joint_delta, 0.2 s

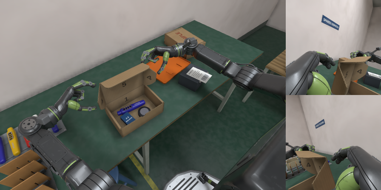R joints 49 28 -32 63 122 -62 -26, 587 -95 947, -22 87 -44, 79 43 45, 75, tips 15 2 124, 24 92 126, 6 92 125, -10 40 66, -21 39 60. L joints 51 23 -1 47 102 -90 -31, 589 203 951, -23 -87 -44, -75 45 -48, 75, tips 15 -2 124, 24 -92 125, 6 -92 125, -10 -40 67, -21 -39 59. Torso joints 359. Base. Camera 135 282 1445, 52 -37 -77, -61 -79 -3

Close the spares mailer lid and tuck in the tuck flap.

R500482492509485522511501t500500501i500500500m500500500r500500500l500500500 L515481489483494496494499t500500500i500500500m500500500r500500500l500500500 B500500500
